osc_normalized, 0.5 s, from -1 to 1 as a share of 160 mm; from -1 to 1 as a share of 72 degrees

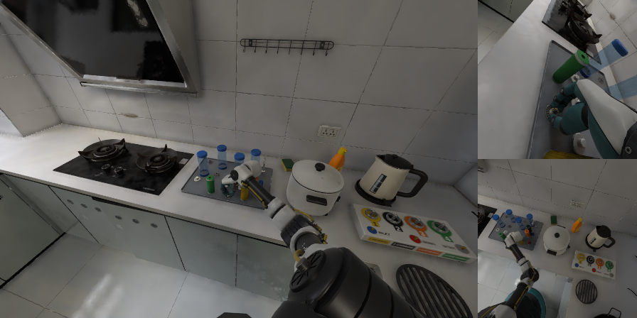R 515 -463 821, 0 0 -100, 97 25 0, 10, tips 15 36 124, 24 61 125, 6 61 125, -10 40 62, -21 40 56. Base. Head -45 34. Camera 72 -68 1465, 57 -59 -58, -71 -71 2

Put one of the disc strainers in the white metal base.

[-0.001, 0.000, 0.349, 0.000, 0.000, 0.000, 1.00, -0.003, -0.013, 0.006, 0.000, 0.009, 0.006, 0.002, 0.009, 0.004, 0.001, 0.003, -0.018, -0.003, 0.002, -0.016, 0.000, 0.000, 0.000, 0.000, 0.000]
